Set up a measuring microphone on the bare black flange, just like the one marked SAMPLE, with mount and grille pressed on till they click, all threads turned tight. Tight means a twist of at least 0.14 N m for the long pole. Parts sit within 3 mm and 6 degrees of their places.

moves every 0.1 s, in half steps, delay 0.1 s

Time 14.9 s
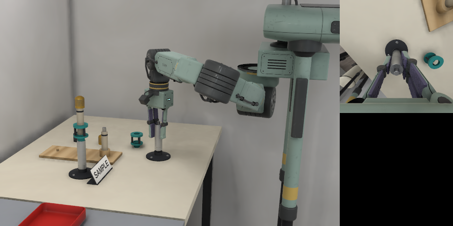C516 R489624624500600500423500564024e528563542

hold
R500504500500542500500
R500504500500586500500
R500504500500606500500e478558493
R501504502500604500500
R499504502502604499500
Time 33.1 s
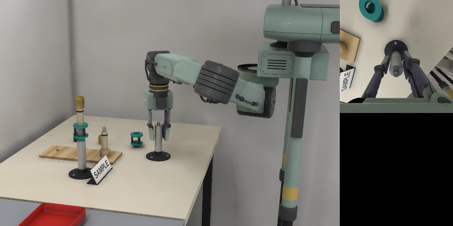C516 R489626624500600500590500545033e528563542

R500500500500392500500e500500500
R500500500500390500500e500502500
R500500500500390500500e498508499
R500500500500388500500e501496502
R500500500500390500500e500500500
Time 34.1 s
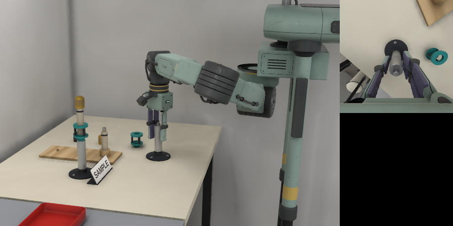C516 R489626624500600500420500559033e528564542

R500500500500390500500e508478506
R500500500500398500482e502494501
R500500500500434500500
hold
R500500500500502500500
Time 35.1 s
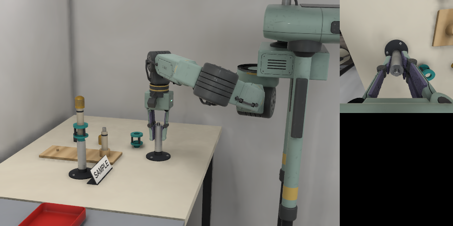C516 R489626624499600500412500548024e526568541

R498500501500612500500
R498500501502610499500
R498500501500612500500e481552499
R498500501500610500500e489530499
R498500501500610500500e498508499
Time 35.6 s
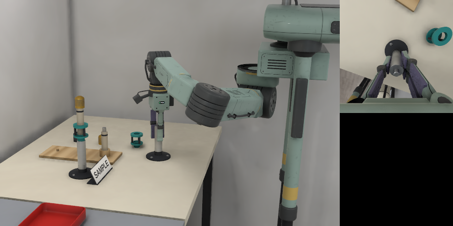C516 R489626624500600500486500599024e522578541

R499500502500610500500e498506499
R499500502500612500500e500496500
R499500502500612500500e500496500
R501500502500612500500e504490499
R501500502502612499500
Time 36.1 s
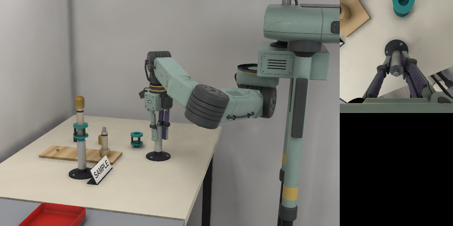C516 R489626624500600500583500556024e522579541

R501500502500610500500e502494499
R501500502500612500500e500498500
R501500502500610500500e501494502
R501500502500610500500e500500500
R501500502500610500500e498504501
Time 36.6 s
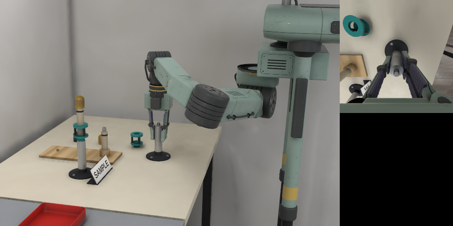C516 R489626624500600500591500458024e522579541

R501500502499608498500e498498501
R501500502499610498500e498504499
R501500502500610500500e502496499
R501500502500610500500e498504501
R501500502500612500500e500498500
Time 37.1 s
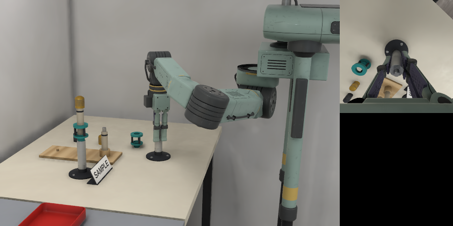C516 R489626624500600500513500401024e522580541

R500500500500612500500e501496502
R500500500500612500500
R500500500500610500500
R500500500500602500500
R500500500500564500500
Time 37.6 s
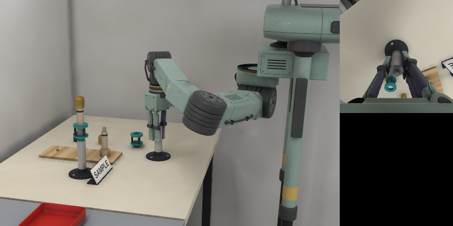C516 R489626624500600500429500429024e521583541

R500500500500526500500
hold
hold
R500500500500498500510
R500500500500488500509
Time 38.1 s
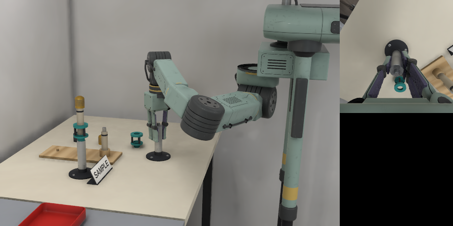C516 R489627624500600500417500445024e519587541

R500500500500450500500
R500500500500412500500
R500500500500394500500e516452498
R500500500500390500500
R500498500500388500500
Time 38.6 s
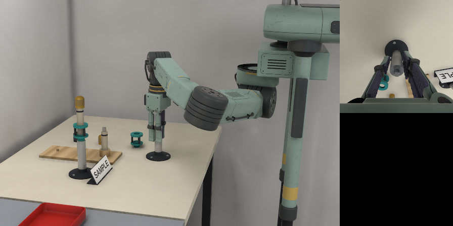C516 R489627624500600500468500405033e521580541

R500498500500390500500
R500500500500390500500
R500500500502388499500
R500500500502388499500e524448506
R499500498500388500500e516466504
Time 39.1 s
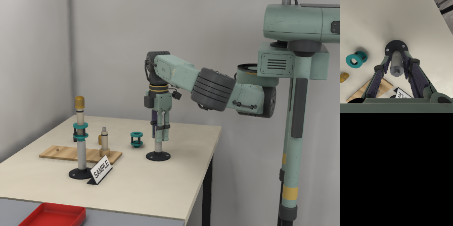C516 R489627624500600500572500430033e527565542

R500500500500390500500e506488500
R500500500501392502500e501502498
R500500500500390500500e502498499
R500500500500388500500e500500500
R500500500500388500500e502498499
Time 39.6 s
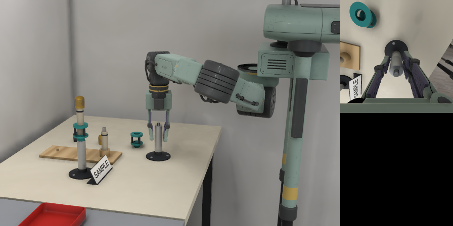C516 R489627624500600500597500525033e528563542

R500500500500390500500e496510499
R500500500500390500500e502498499
R500500500500388500500e500502500
R500500500500390500500e502494501
R500500500500390500500e498502501
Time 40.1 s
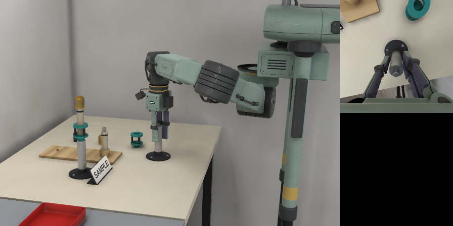C516 R489627624500600500529500596033e528563542

R500500500500390500500e502494501
R500500500500388500500e500502500
R500498500500388500500e500500500
R500500500500392500500e498506499
R500500500500388500500e500498500
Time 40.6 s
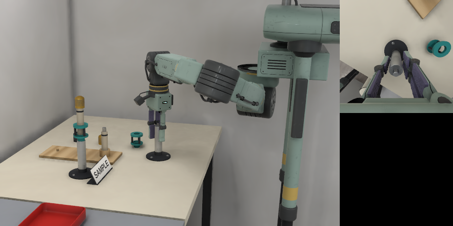C516 R489626624500600500433500575033e528563542

R500500500500390500500e498502501
R500500500500388500500
R500500500500398500479e511468510
R500500500500436500500
R500500500
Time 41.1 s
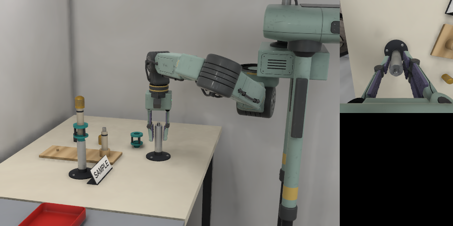C516 R489626624500600500400500496030e529559543

R500500500500502500500
R500500500500514500500
R500500500500550500500
R500500500500586500500
R500500500500602500500
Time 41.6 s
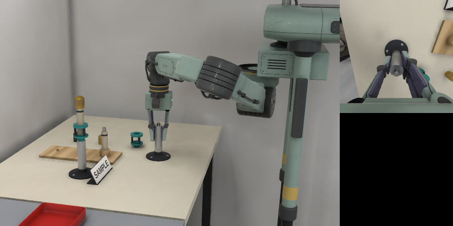C516 R489627624500600500404500529024e528563542

R500500500500608500500e481554490
R498500501500608500500
R498500501500608500500
R498500501500608500500
R498500501500608500500
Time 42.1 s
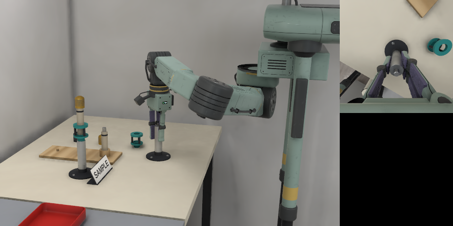C516 R489627624500600500463500593024e524573541

R498500501500608500500e490526501
R498500501500608500500e496508501
R499500502500610500500e496506501
R499500502500606500500e500496500
R499500502500606500500
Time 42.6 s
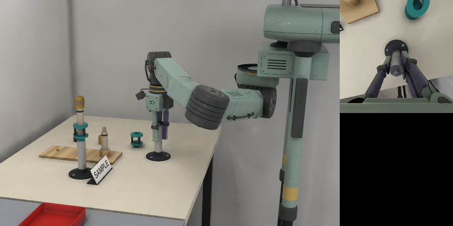C516 R489627624500600500566500575024e522579541

R501500502500604500500e502494499
R501500502500592500500e502490501
R501500502500578500500
R501500502500560500500
R501500502502546499500e500502500
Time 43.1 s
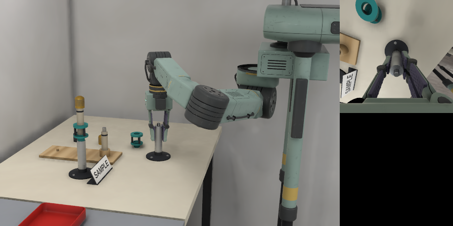C516 R489627624500600500599500513025e522580541

R501500502500526500500
hold
hold
R500500500502546499500e506494498
R500500500502586499500e506494498
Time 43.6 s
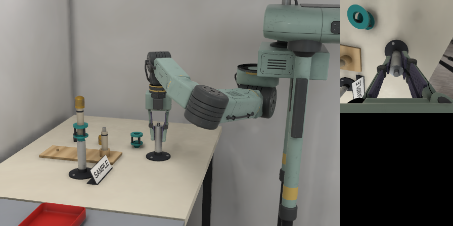C516 R489627624500600500600500494024e522579541

R500500500500566500500
R501500502500526500500
R501500502500506500500
hold
R500500500500506500500
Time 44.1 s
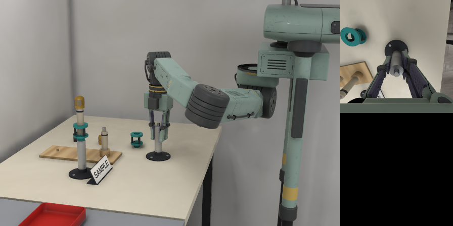C516 R489627624500600500591500458024e522579541

R500500500500530500500
R500500500500552500500e500500500
R501500502500540500500
R500500500500518500500
hold
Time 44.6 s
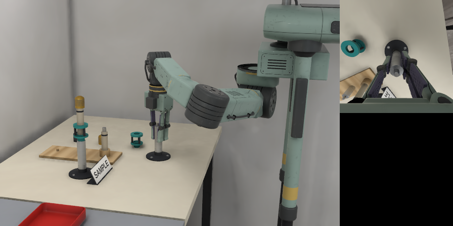C516 R489627624500600500577500436024e522579541

hold
R500500500500528500500
R500500500500554500500e500500500
R500500500500544500500
hold
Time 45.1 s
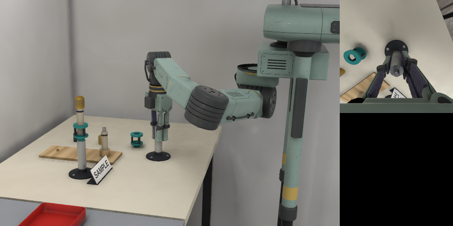C516 R489627624500600500559500420025e522580541

hold
hold
R501500502500548500500e502492499
R501500502500586500500e501492502
R500500500500566500500
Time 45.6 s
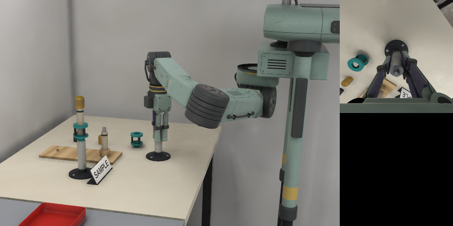C516 R489627624500600500530500405025e522578541

R500500500500526500500
hold
hold
R500500500500502500518
hold
hold
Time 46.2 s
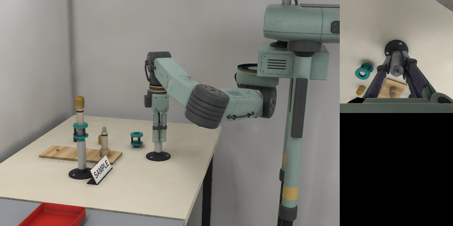C516 R489627624500600500519500402026e522579541

hold
hold
hold
R500496500
R500490500
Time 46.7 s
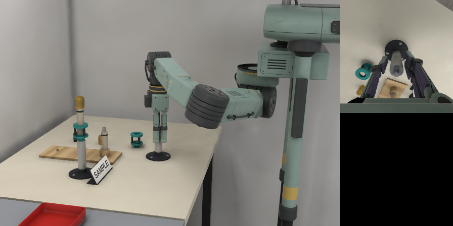C516 R489627624500600500519500402042e522579541

R500478500
R500464500
R500452500e510456506
R500444500e520432507
R500446500e517444508
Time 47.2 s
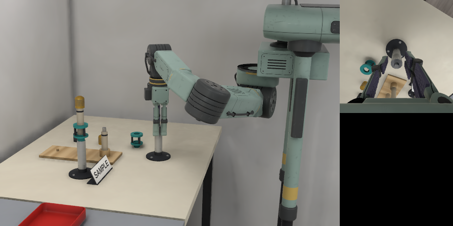C516 R489619624500600500519500402042e523574541

R501458502e506470507
R500476500e501488504
R500492500
R500498500
hold
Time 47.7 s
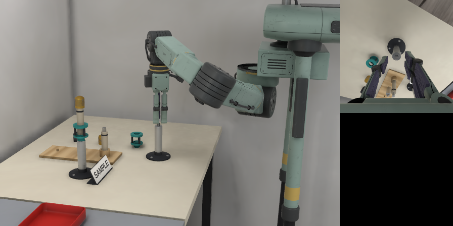C516 R489610624500600500519500402042e525566543

hold
B496503500
B486510500
B475517500
B469521500
B474518501
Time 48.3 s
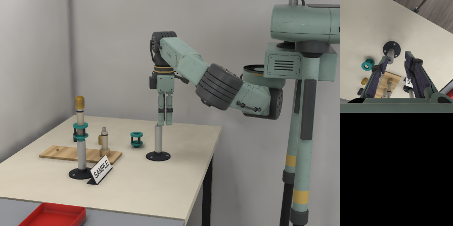C516 R495610618500600500519500402042e529565538

B486510500
hold
hold
B500500500
B498501501
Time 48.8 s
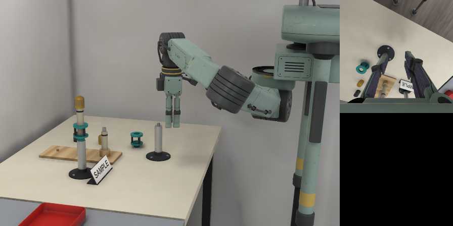C516 R499610613500600500519500402042e535566532

B496502501
B495503500
B495504499
B494504500
B494504500
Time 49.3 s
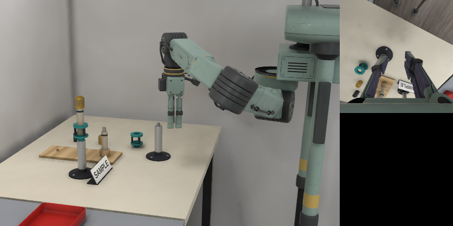C516 R501610611500600500519500402042e537566530

B493505500
B493505500
B493505500
B492505500
B491506500
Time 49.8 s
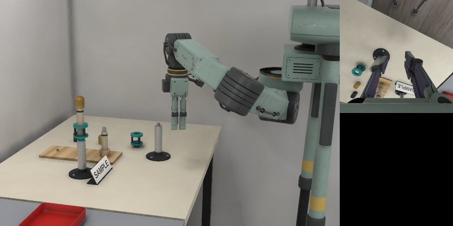C516 R504610607500600500519500402042e541566526

B491506500
B492506500
B491506500
B491506500
B491506500
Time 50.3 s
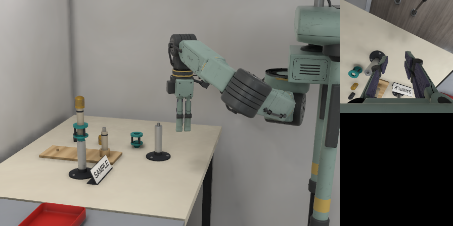C516 R508610603500600500519500402042e544566523

B491506500
B491506501
B491506501
B492506500
B492506499
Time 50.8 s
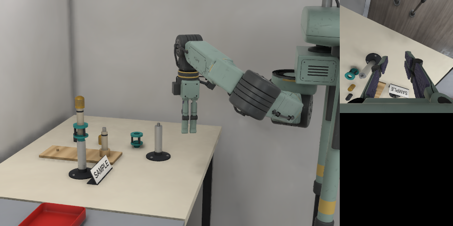C516 R512610599500600500519500402042e549566517

B493505500
B493505500
B493505500
B494504500
B495503500
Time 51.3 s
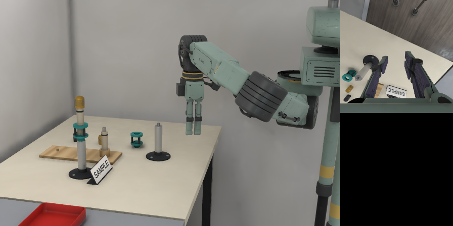C516 R515610596500600500519500402042e551566515

B495503500
B496503500
B497503500
B497502500
hold
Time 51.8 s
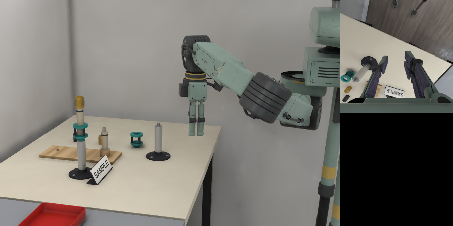C516 R517610593500600500519500402042e553566512

hold
hold
hold
hold
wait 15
R499500502500496500500
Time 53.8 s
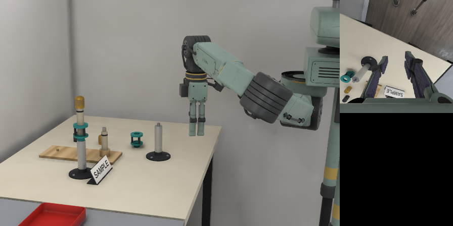C516 R517610593500600500519500402042e553566512

R496498507501492498503
R493496514501484496503
R489496519502474493504
R488496524504468491500
R486496526504464491500
